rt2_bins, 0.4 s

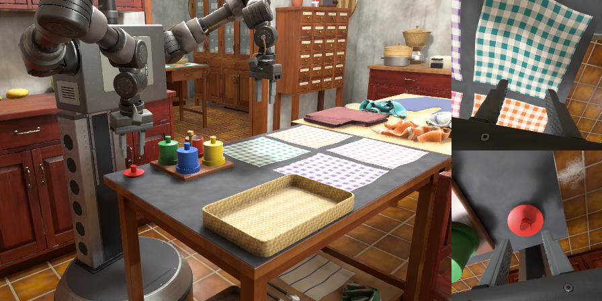R 315 -162 75, -15 5 -99, -31 -95 0, 41. L 494 290 181, 0 0 -100, -98 21 0, 50. Base. Camera 1182 -866 418, -57 76 -30, 80 59 -1

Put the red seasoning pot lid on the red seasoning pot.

0 128 128 124 128 128 128 159 128 128 128 128 128 128 138 128 128 128
